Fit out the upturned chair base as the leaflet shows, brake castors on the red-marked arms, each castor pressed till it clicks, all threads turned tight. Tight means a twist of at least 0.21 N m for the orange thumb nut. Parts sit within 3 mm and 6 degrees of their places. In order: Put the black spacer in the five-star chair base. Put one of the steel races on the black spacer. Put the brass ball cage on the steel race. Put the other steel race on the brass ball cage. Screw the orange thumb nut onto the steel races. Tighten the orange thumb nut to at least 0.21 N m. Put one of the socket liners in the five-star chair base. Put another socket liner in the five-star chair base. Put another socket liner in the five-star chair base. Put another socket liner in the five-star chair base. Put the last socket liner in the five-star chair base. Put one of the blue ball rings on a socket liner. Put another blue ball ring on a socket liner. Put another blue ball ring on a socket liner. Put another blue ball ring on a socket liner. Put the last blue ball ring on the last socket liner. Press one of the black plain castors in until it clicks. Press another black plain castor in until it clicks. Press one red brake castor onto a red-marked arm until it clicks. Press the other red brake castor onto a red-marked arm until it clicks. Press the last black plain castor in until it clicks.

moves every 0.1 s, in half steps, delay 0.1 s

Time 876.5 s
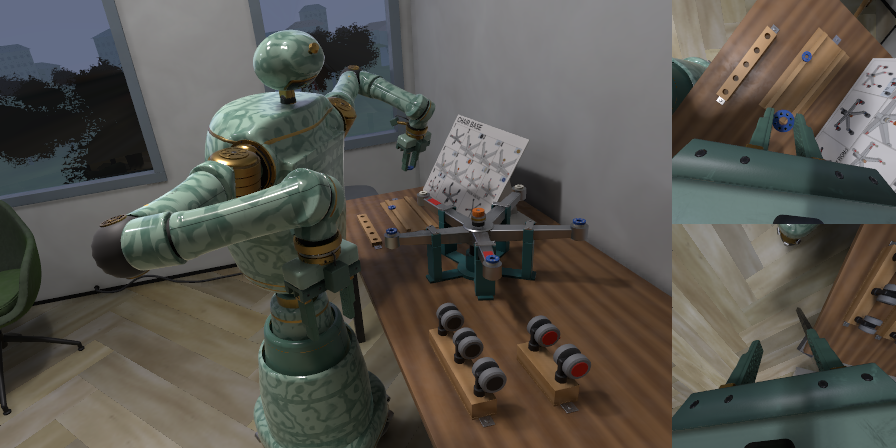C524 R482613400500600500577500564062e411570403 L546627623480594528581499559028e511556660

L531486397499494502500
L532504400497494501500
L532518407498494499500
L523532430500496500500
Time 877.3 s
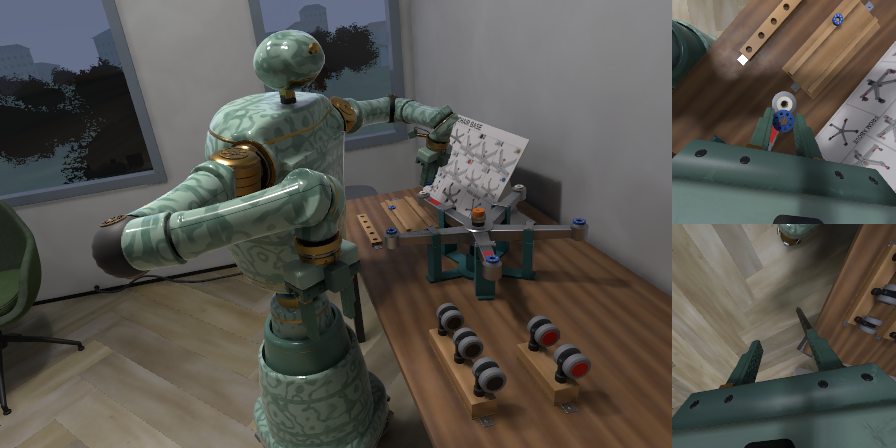C524 R482613400500600500577500564062e411570403 L554634597478594527577500564028e536581648

L500508500
hold
hold
hold
L492502509
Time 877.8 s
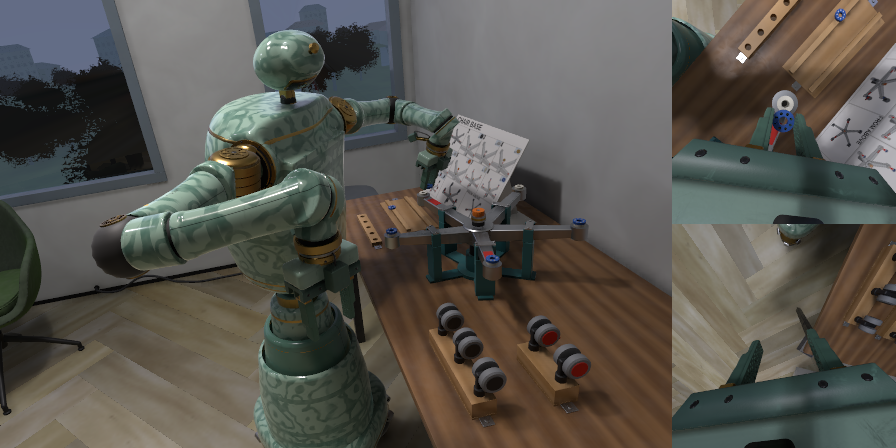C524 R482613400500600500577500564062e411570403 L554636597478594526577500563028e536582648

L485508517
L483514520
L485516517
L491518511
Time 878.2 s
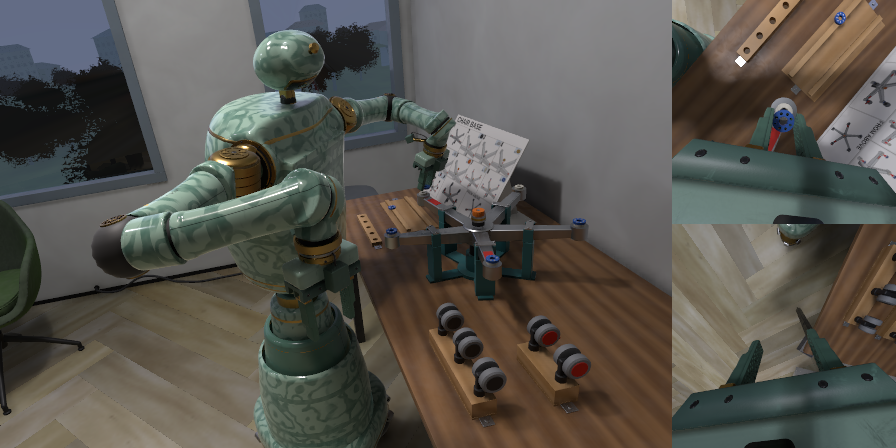C524 R482613400500600500577500564062e411570403 L552638600478594526577500563028e533579650

L495518504
L499514502
L500506500
hold
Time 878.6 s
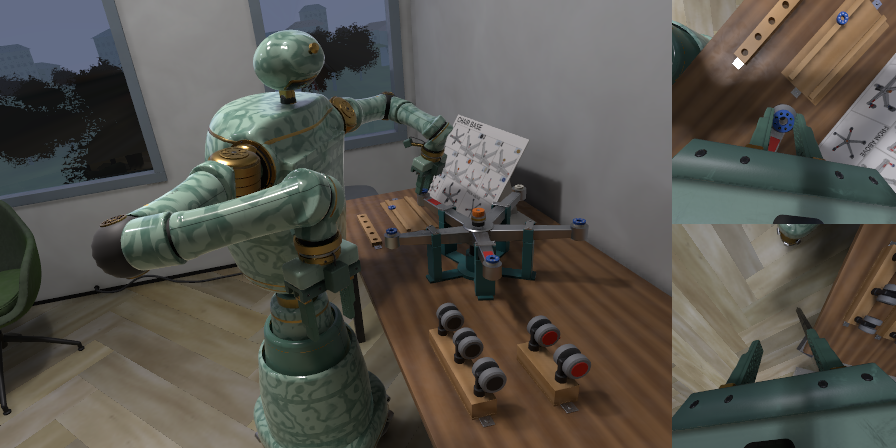C524 R482613400500600500577500564062e411570403 L551641601478594526577500563028e532578651

hold
L500500500500500500513
hold
hold
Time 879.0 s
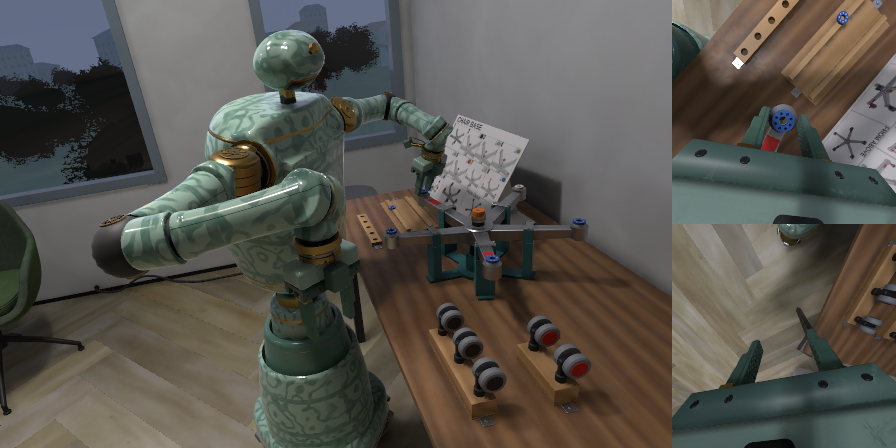C524 R482613400500600500577500564062e411570403 L551641601478594526577500564041e532579651

hold
L498490499
L500476500
L499464509498502499500
L497458524497506498500
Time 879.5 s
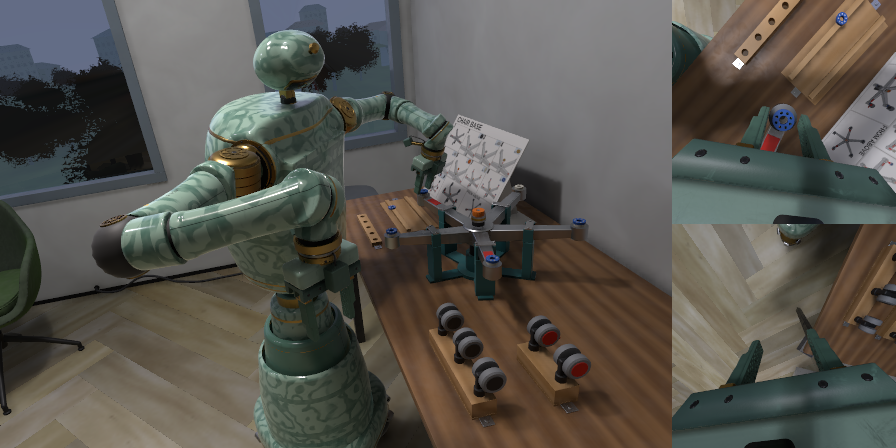C524 R482613400500600500577500564062e411570403 L551639601478594526577500563041e532578651

L494460548496510495500
L491468574494514494500e420396536
L485486591491516495500e399394533
L481504598490516494500e393418522
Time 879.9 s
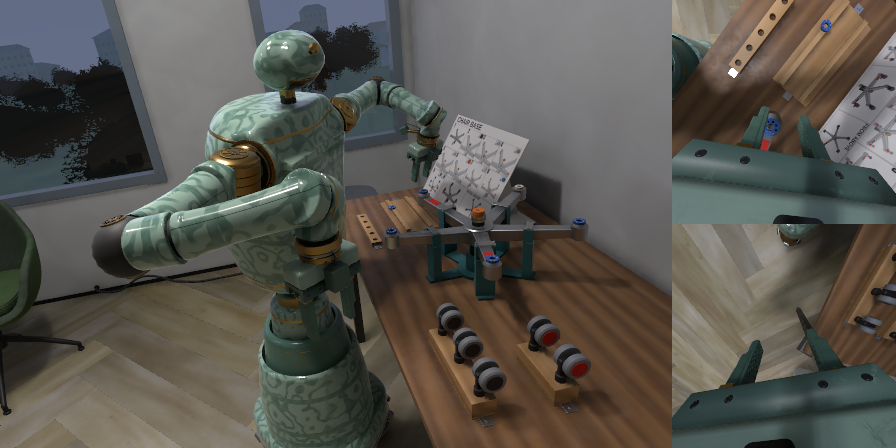C524 R482613400500600500577500564062e411570403 L550632610483595525581500558041e522563657

L477524596490516494500
L474540590490516494500
L471550587490518494500
L468552584490518494500
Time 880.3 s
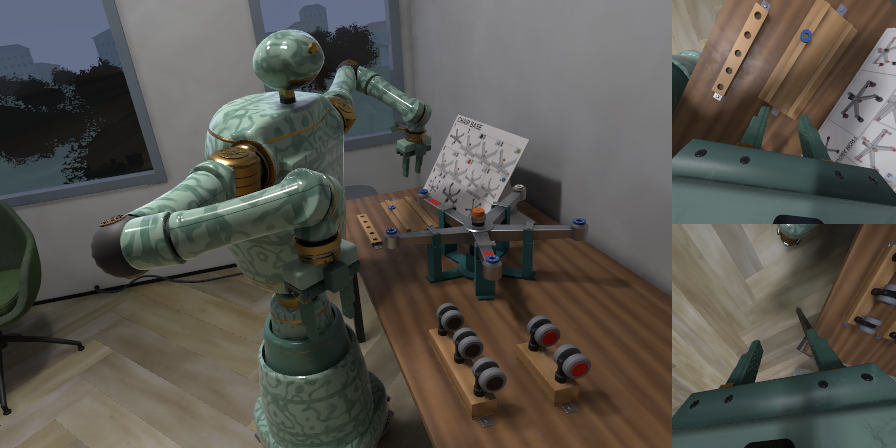C524 R482613400500600500577500564062e411569403 L546636630489598519587500549041e502549661

L467552583490516494500e432504504
L467552583490516494500e440512503
L468554581489518496500e449518504
L466558580489518496500e458522503
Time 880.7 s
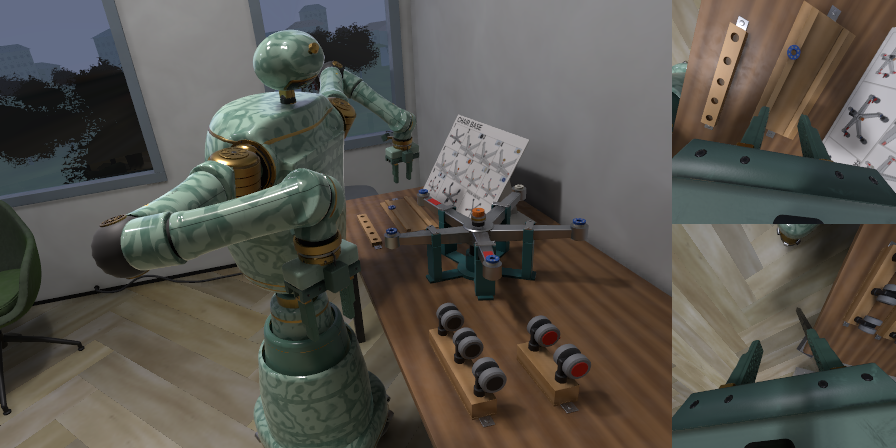C524 R482613400500600500577500564062e411569403 L539647648495599512593500538041e488549662

L469562575489516496500e472530504
L471566571490516497500e483538506
L478568557492516498500e493542508
L484568539495512497500
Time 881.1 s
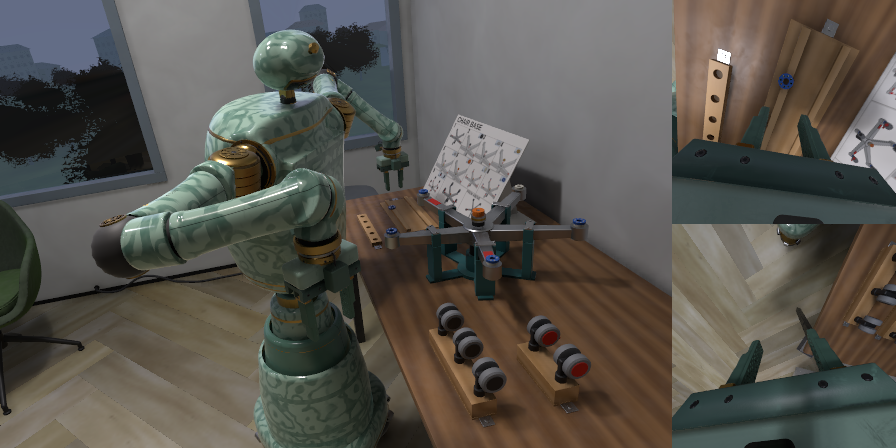C524 R482613400500600500577500564062e411569403 L533661664498600503596501527041e482556663

L491558523497506498500
L497542510
L499526502
L500512500
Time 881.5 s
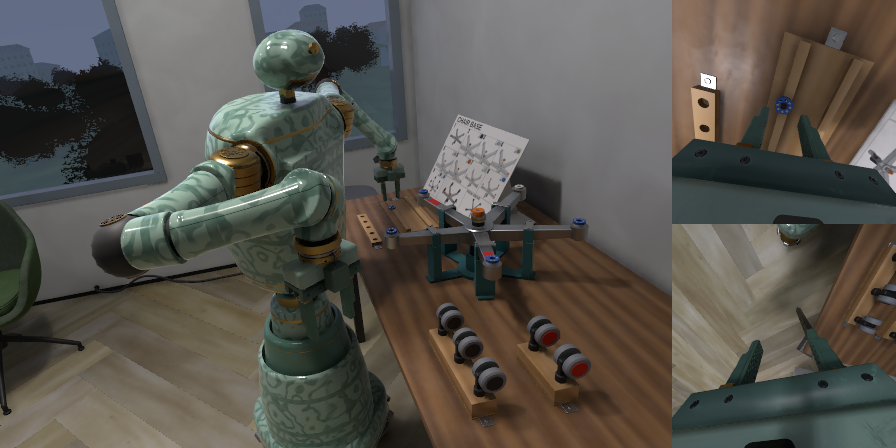C524 R482613400500600500577500564062e411569403 L531673670500600500598500521041e484563664

hold
L501500498
hold
L500500500
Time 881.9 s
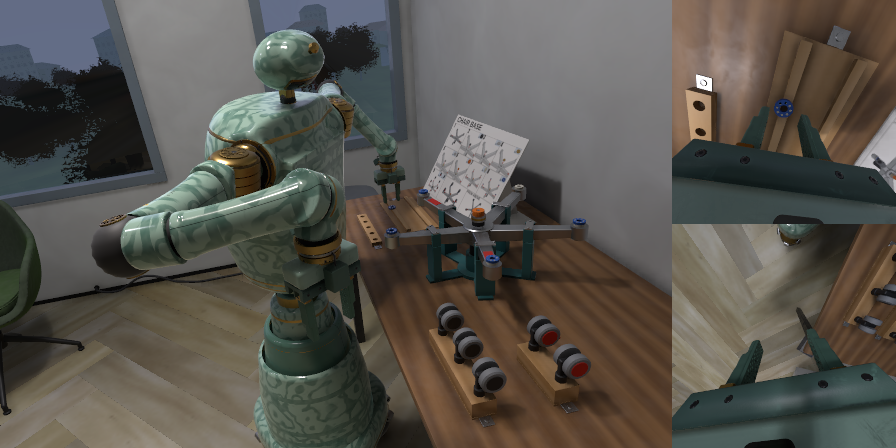C524 R482613400500600500577500564062e411569403 L531675670500600500598500521041e485564664

hold
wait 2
L499514502
L496530502
L499536502498500499500
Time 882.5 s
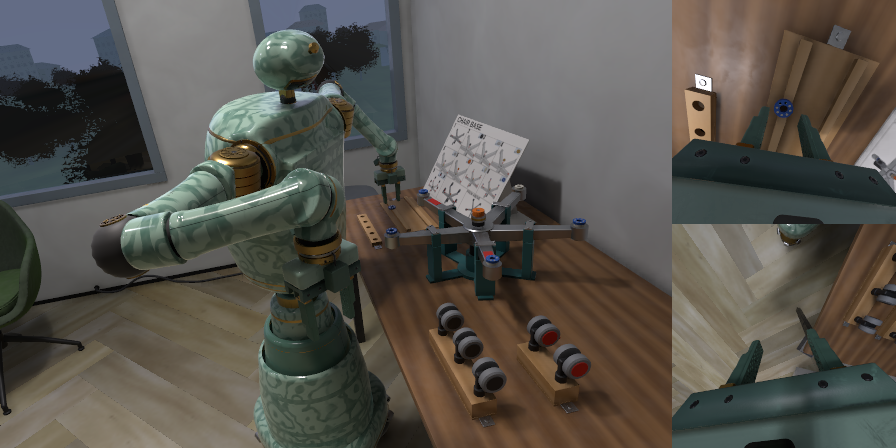C524 R482613400500600500577500564062e411569403 L531676670500600500598500521041e486564664

L500530500e511524502
L500518500
hold
hold
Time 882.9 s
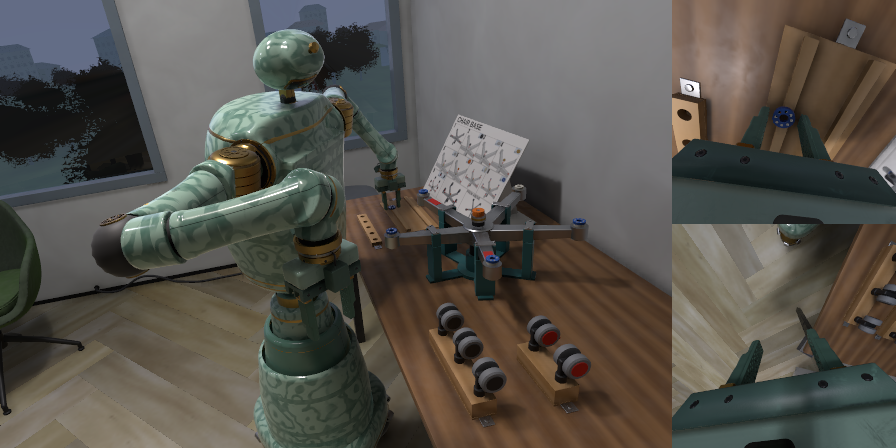C524 R482613400500600500577500564062e411569403 L531682670500600500598500521041e489569665

L500500500
hold
L500500500500500500460
hold
hold
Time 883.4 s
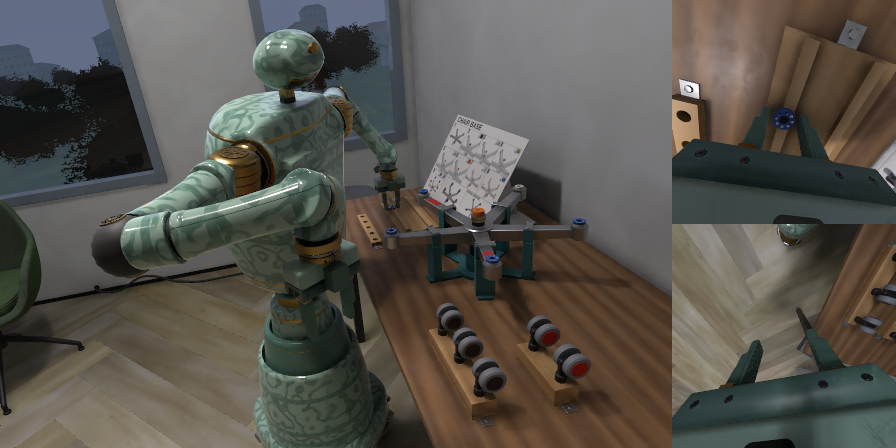C524 R482613400500600500577500564062e411569403 L530682670500600500598500521029e489569665

hold
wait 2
L500480500
L501462498
L507446492
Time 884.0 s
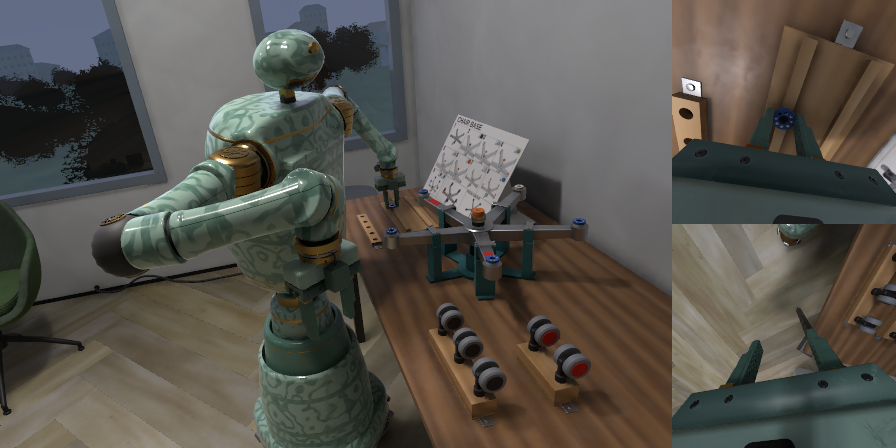C524 R482613400500600500577500564062e411569403 L531680670500600500598500521029e488568665

L519436484500502500500
L540430468
L558430453e511476497
L570432446e524486498
